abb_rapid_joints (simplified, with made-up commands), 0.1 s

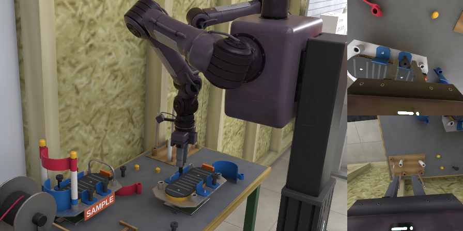R joints 119 56 -122 109 -77 12 140, 467 -271 279, 0 0 -100, 0 100 0, 31. L joints 107 -8 -135 109 -42 2 -150, 333 -8 109, 0 0 -100, 16 -99 0, 31. Torso joints 782. Base. Camera -336 1147 760, 49 -80 -34, -84 -54 5
T_ROB_R: MoveAbsJ [119.3,55.7,-122.5,109.2,-76.7,12.3,140.5], v10, fine, tool0;
T_ROB_R: g_MoveTo 31.4;
T_ROB_L: MoveAbsJ [106.7,-7.9,-134.6,108.9,-41.6,1.8,-149.9], v10, fine, tool0;
T_ROB_L: g_MoveTo 30.8;
Set_torso [782.0];
Set_base [0.0,0.0,0.0];

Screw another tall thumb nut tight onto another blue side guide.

T_ROB_R: MoveAbsJ [119.3,55.6,-122.5,109.2,-76.7,12.3,140.5], v10, fine, tool0;
T_ROB_L: MoveAbsJ [104.7,-6.0,-132.9,108.6,-44.2,0.8,-139.0], v80, fine, tool0;
